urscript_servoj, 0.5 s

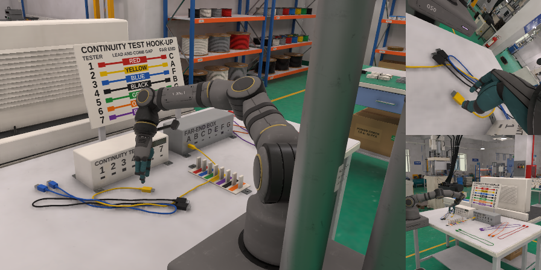R joints 44 73 66 67 151 -89 68, 495 -19 46, 0 -1 -100, -55 83 0, 14, tips 12 21 105, 13 58 106, 5 36 62. Torso joints 511. Base. Camera -210 521 525, 63 -69 -37, -73 -68 3
servoj([0.7686, 1.2720, 1.1474, 1.1685, 2.6310, -1.5564, 1.1812])
rq_move(212)
set_thumb([0.012, 0.021, 0.105])
set_index([0.013, 0.058, 0.106])
set_middle([0.005, 0.036, 0.062])
set_torso([0.511])
set_base([0.000, 0.000, 0.0000])

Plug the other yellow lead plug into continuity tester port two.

servoj([0.7879, 1.3762, 1.1865, 1.1773, 2.5221, -1.5224, 1.1919])
set_index([0.012, 0.058, 0.106])
